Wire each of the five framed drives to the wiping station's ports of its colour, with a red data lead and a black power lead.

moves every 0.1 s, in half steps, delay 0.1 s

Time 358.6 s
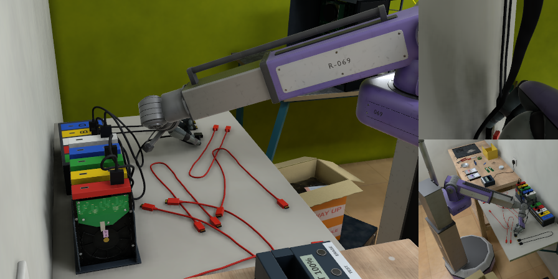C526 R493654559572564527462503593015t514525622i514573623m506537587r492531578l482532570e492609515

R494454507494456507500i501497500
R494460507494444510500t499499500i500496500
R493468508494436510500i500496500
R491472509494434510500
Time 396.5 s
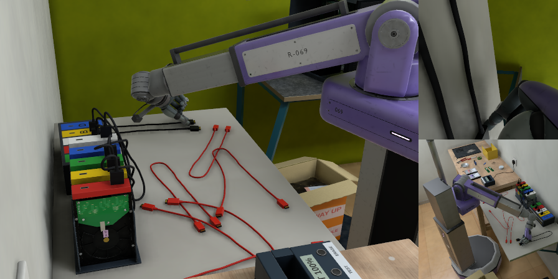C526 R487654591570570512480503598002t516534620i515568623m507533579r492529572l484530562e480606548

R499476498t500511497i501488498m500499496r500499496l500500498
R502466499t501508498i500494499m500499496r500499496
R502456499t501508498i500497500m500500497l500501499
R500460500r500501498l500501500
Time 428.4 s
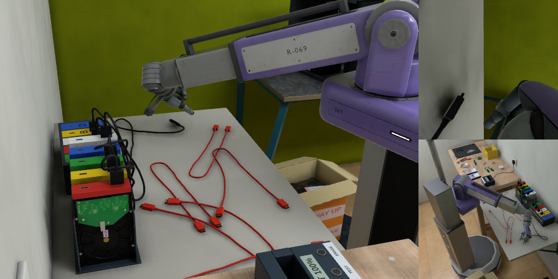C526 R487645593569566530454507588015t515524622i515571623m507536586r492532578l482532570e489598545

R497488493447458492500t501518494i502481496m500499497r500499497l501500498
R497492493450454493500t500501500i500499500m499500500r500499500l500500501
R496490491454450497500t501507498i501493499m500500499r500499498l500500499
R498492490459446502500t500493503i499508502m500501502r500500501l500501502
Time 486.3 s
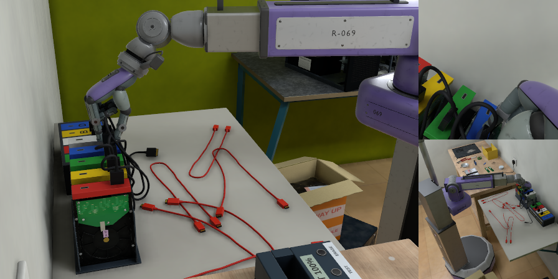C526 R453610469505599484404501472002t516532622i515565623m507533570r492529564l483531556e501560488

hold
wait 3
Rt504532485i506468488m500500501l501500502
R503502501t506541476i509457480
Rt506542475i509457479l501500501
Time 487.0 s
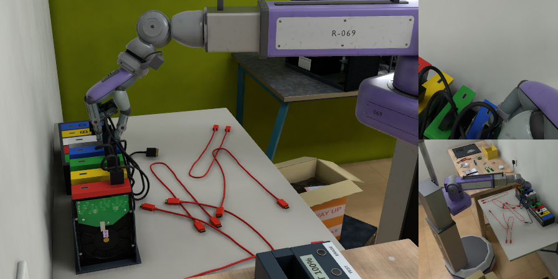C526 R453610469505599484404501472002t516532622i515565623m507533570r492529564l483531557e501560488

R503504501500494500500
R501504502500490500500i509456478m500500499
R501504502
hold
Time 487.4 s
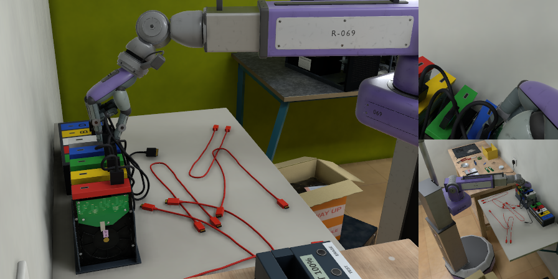C526 R453610469506599485405500469001t516533622i515565623m507533570r492529564l483531557e500560489

R503506501500504500500
R503506501500510500500
R500506500500512500500
R500508500501512497500
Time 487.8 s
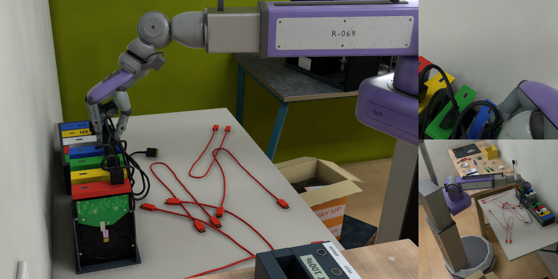C526 R453610469505599484404500472000t516534622i515566623m507533570r492529564l483531557e501560488

hold
R501508502
R501508502500494500500
R501508502500490500500
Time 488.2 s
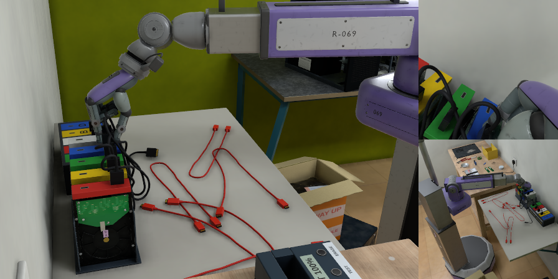C526 R453610469505599485403501476000t516534622i515566623m507533570r492529564l483531557e501560487

R501506502500490500500
hold
hold
hold
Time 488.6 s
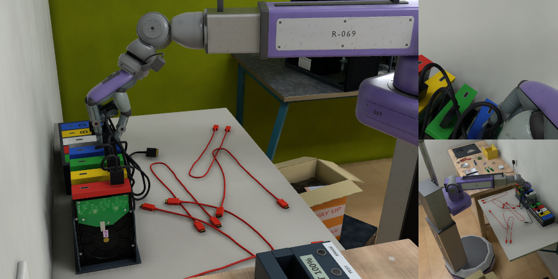C526 R453611469505599485404500471000t516534622i515566623m507533570r492529563l483531557e501560488

hold
hold
hold
hold
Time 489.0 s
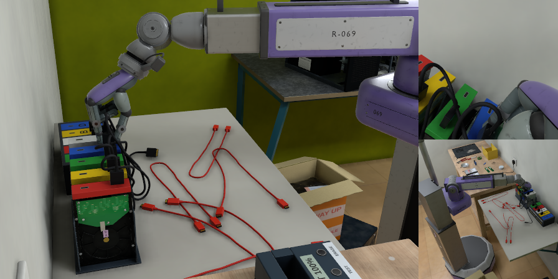C526 R453611469505599485404500471001t516534622i515565623m507533570r492529563l483531557e501561488

hold
hold
hold
hold
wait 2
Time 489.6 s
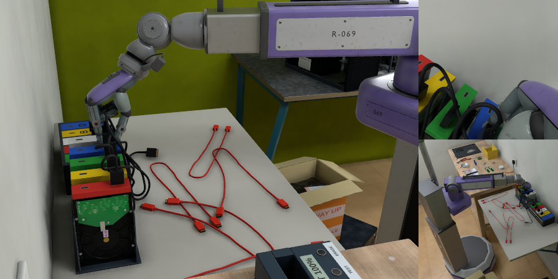C526 R453611469505599485404500471001t516534622i515565623m507533570r492529563l483531556e501561488

R500506500t507544472i510453475
R500508500t507544471i510452474
R500508500499496498500
R498508501500490500500
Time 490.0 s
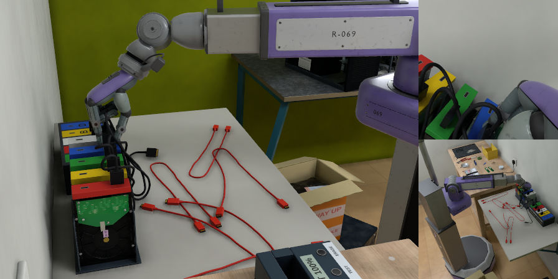C526 R453611469505599485404500471000t516534622i515566623m507533570r492529563l483531556e501561488

R499506503500490500500
R502506504500496500500
R501508502499506498500
R501508502499512498500
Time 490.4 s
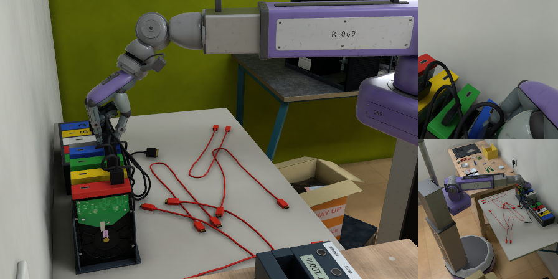C526 R453611469506599485406500466000t516535621i515567623m507533570r492529563l483531556e500561489

R500508500499516498500
R500508500500516500500
hold
R501510502
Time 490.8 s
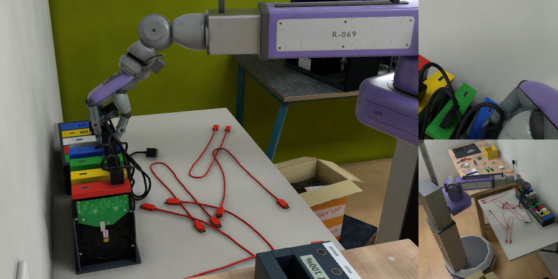C526 R453611469504599485403500475000t515535621i515567623m507533570r492529563l483531556e502561487

R499510503499496498500
R498510501499490498500
R498510501499484498500
R498510501500484500500
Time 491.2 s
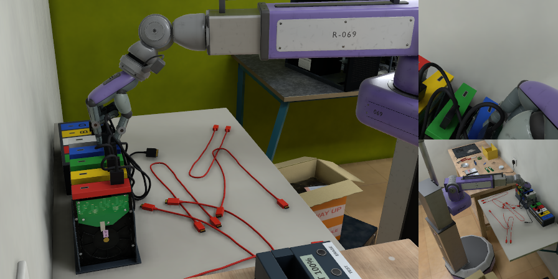C526 R453611469505599485404500474000t516535621i515567623m507533570r492529563l483531556e501561487

hold
hold
R501512502499504498500
R500512500499512498500
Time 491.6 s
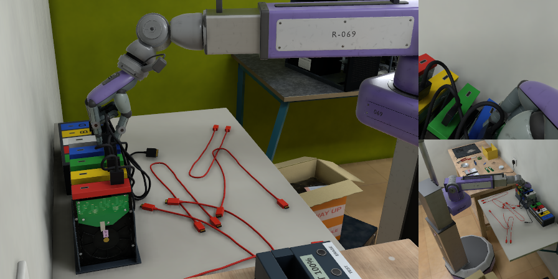C526 R453611469505599485406500467000t516535621i515567623m507533570r492529563l483531556e500561489

R500512500499516498500
R497512499499516498500
R498512501
hold
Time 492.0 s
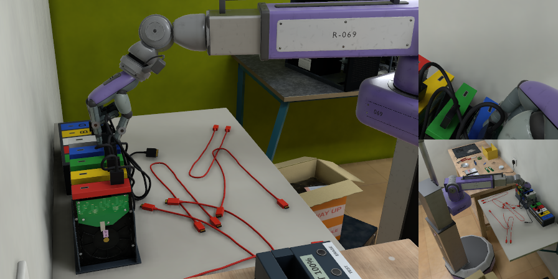C526 R453611469504599484403500475000t515535621i515567623m507533570r492529563l483531556e502561487

R498512501502494499500
R498512501502490499500
R498512501499492498500
R498512501499496498500
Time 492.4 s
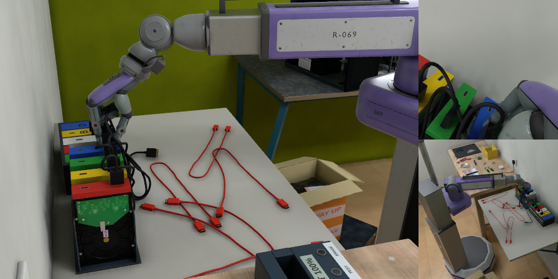C526 R453611469504599485403500474000t516535621i515567623m507533570r492529563l483531556e501561487

hold
hold
R498514501
R498514501499498498500i511449473
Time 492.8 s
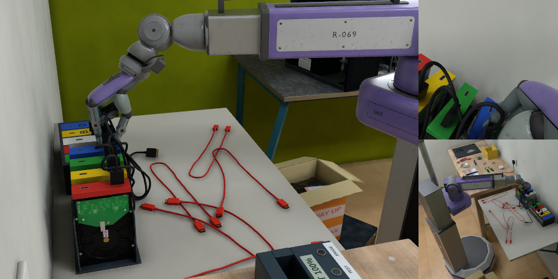C526 R453611469505599485404500472000t516535621i515567623m507533570r492529563l483531556e501561488

R497516499499492498500
R497516499499488498500
R498516501501490497500
hold
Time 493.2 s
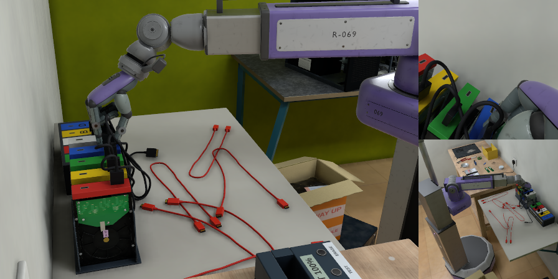C526 R453611469505599485405500468000t516535621i515567623m507533570r492529563l483531556e500562489

R500516500499504498500
R500516500499510498500
R499516498499514498500
R499516498499514498500
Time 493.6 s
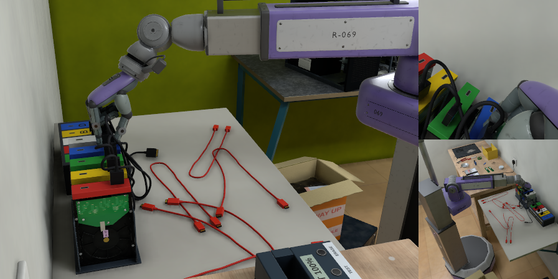C526 R453612469505599485404500470000t516536621i515568623m507533570r492529563l483531556e501562488

R499516498499510498500
R500516500
R498516501502494499500
R498516501500488500500
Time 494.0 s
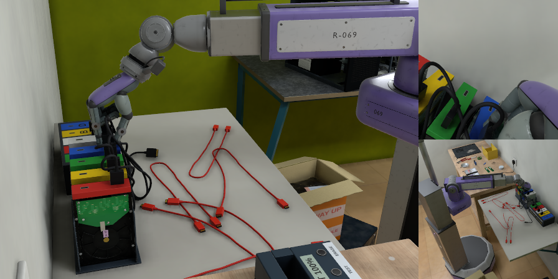C526 R453612469504599484403500475000t515536621i515568623m507533570r492529563l483531556e502562487

R497518499499484498500
R497518499499484498500
R498518501
hold
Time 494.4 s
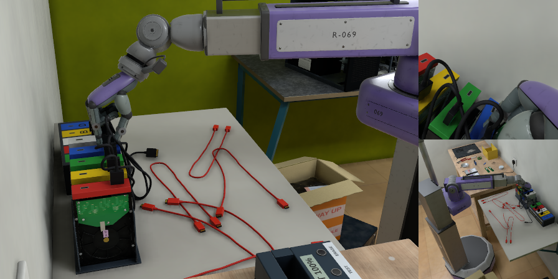C526 R453612469505599485406500466000t516536621i515568623m507533570r492529563l483531556e500562489

R500518500499504498500
R500518500499512498500
R499518498501516497500
R499518498501514497500
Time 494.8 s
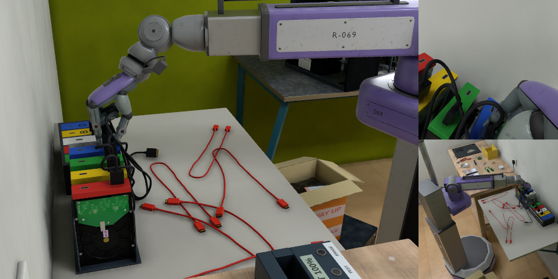C526 R453612469505599485405500469000t516536621i515568623m507533570r492529563l483531556e501562488

R497518499499510498500
R498516501499504498500
R498516501499496498500
R498516501499488498500
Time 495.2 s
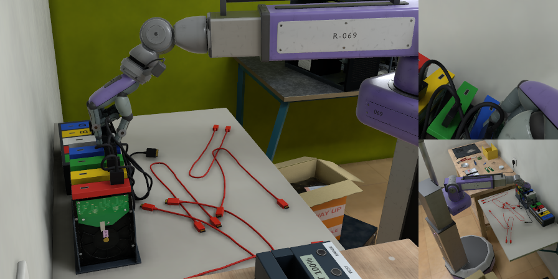C526 R453612469504599485403500476000t515536621i515568623m507533570r492529563l483531556e502562487

hold
hold
hold
R497512499t506539476i510452477m500500501r499500501l500500502
R497510499t502521490i505470491m500501507r499501505
